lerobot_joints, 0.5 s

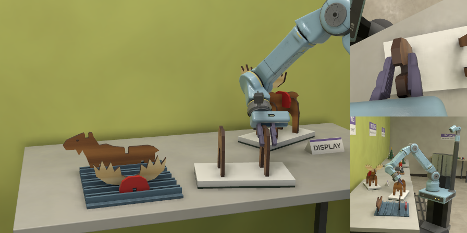R joints 32 38 7 97 -7 99 0, 481 -120 110, -28 64 -71, 91 40 0, 22. Torso joints 436. Base. Camera 254 1091 478, 36 -90 -24, -93 -37 0
{"j1.pos": 31.7, "j2.pos": 37.6, "j3.pos": 6.7, "j4.pos": 97.2, "j5.pos": -6.6, "j6.pos": 98.9, "j7.pos": -0.4, "grip.pos": 31, "t1.pos": 435.9, "forward.pos": 0.0, "left.pos": 0.0, "turn_left.pos": 0.0}

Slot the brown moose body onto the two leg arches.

{"j1.pos": 32.4, "j2.pos": 37.3, "j3.pos": 7.1, "j4.pos": 94.1, "j5.pos": -9.1, "j6.pos": 103.2, "j7.pos": -1.0, "grip.pos": 31, "t1.pos": 436.0, "forward.pos": -0.1, "left.pos": -0.1, "turn_left.pos": 0.0}
